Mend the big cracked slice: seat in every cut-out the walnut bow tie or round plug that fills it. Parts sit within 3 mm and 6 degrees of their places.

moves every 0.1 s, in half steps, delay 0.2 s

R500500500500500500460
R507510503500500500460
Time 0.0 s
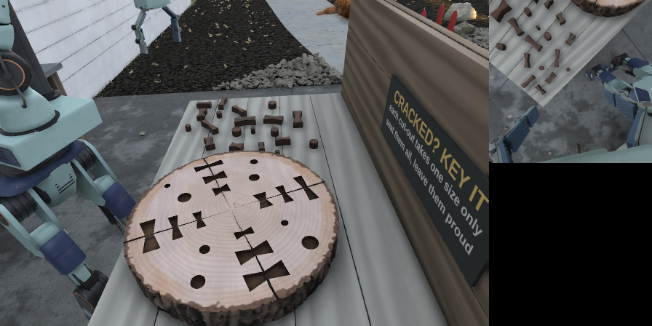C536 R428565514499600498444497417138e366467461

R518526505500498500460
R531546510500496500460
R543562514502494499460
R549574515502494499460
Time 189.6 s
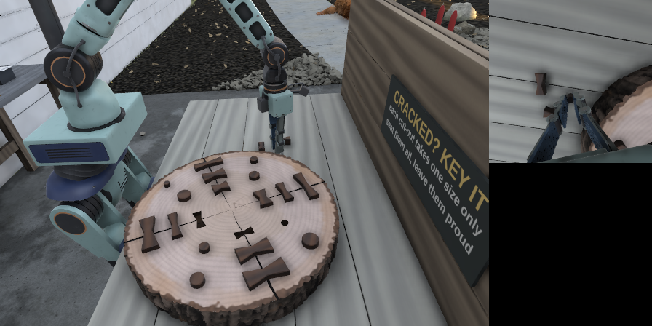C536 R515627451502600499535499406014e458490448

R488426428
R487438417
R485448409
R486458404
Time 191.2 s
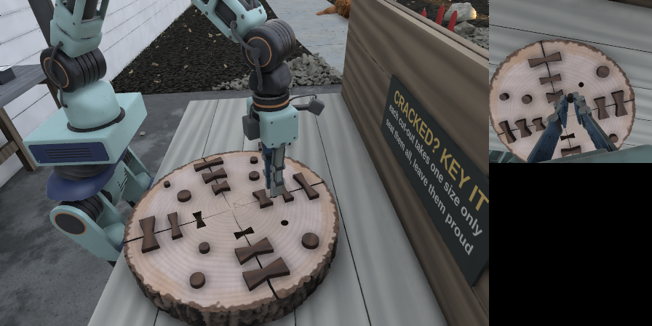C536 R507603372501600500535500406014e445484412

R510528493
R506514501
R504504502
hold
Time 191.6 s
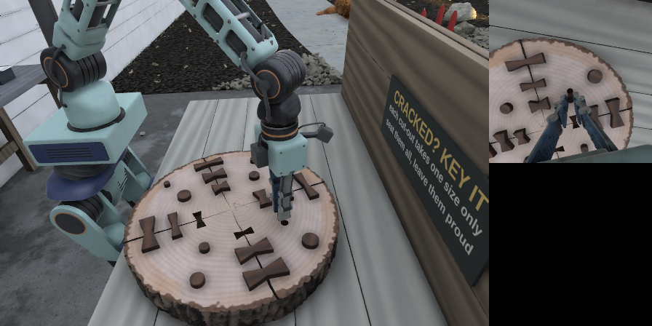C536 R509612366501600499535499406014e451490408

R500500500
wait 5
R504508499
R508514502
R507514503
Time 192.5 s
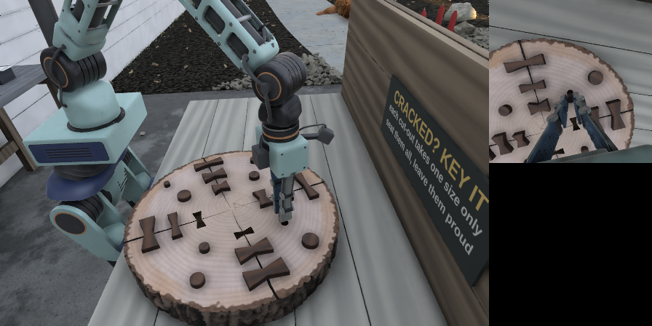C536 R510612367501600499534499406014e451491408

R503510501
R500514500
R500520500502502499500
R500530500
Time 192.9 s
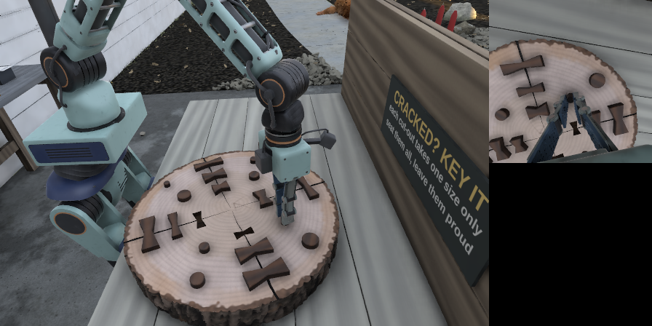C536 R511615367501600499535499406014e453493407

R498534501500500500500
R498532501
R498524501
R498514501
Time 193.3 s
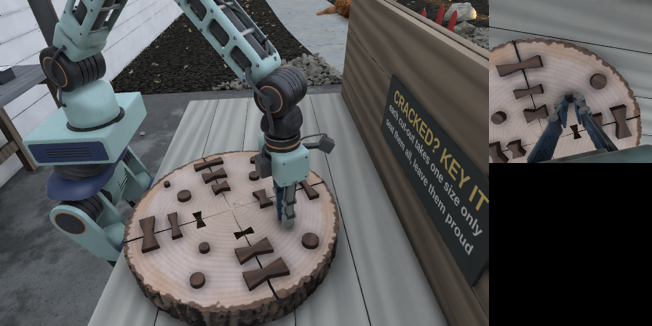C536 R511618367502600499534498406014e453494406

R498504501
R498502501
hold
hold
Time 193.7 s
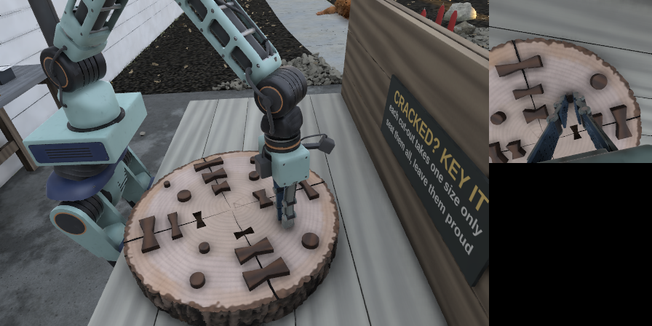C536 R511618367502600499534498406014e453494407

hold
R497502499501500502511
hold
hold
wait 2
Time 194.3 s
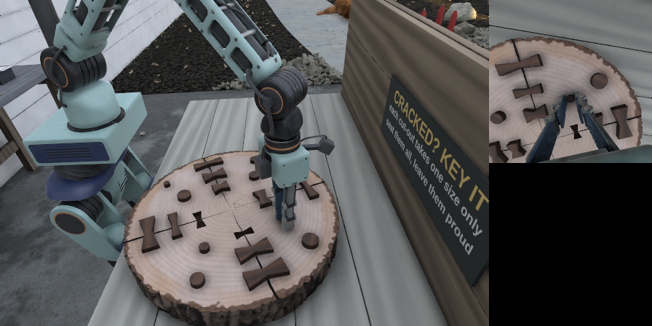C536 R511618367501600499534499406026e453494407

hold
R502480506
R503458515
R505446540500504500500
R506450566500506500506
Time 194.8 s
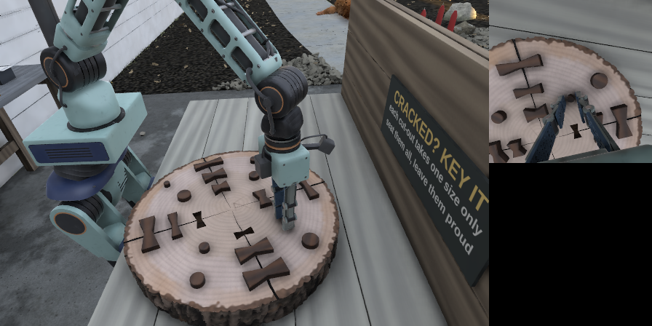C536 R511617367501600499534499406025e453493407

R510462590500508500500
R512474603501510502500
R512488608501510502500
R512498610500508500500
